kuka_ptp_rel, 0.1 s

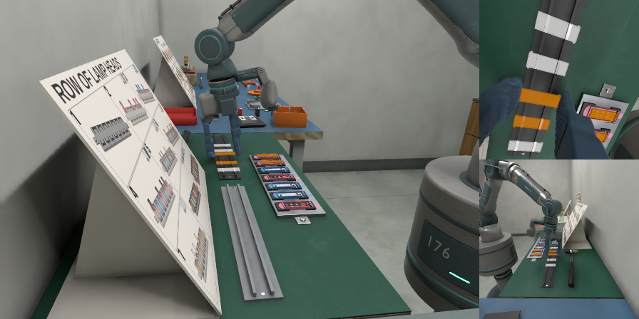R joints 40 42 86 -5 62 -112, 459 -389 28, -18 6 -98, -94 27 19, 48. Torso joints 76. Base. Camera 783 357 310, -39 -85 -35, -91 40 2

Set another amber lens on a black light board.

PTP_REL {A1 -0.02, A2 -0.15, A3 0.02, A4 0.01, A5 0.14, A6 0.00}
GRIP(46.4)
